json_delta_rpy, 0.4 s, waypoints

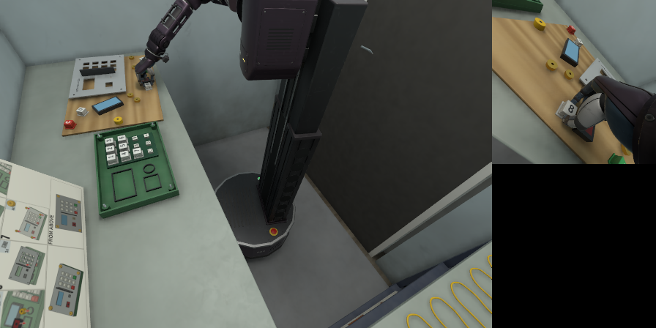R 484 -329 881, 0 0 -100, 95 31 0, 12, tips 13 22 105, 13 56 106, 5 37 63, -8 34 56, -18 33 50. Base. Camera 267 689 1501, -17 -62 -77, -98 19 7

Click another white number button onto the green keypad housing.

{"arm": {"position": {"x": 0.4, "y": 2.2, "z": 29.0}, "grip": 0.00, "thumb": {"thumb_x": 1.0, "thumb_y": 16.2, "thumb_z": -5.1}, "index": {"index_x": 1.7, "index_y": -15.5, "index_z": -5.6}, "middle": {"middle_x": 0.0, "middle_y": 0.1, "middle_z": -5.2}, "ring": {"ring_x": 0.0, "ring_y": 0.0, "ring_z": -4.2}, "little": {"little_x": 1.0, "little_y": 1.0, "little_z": -3.4}}}
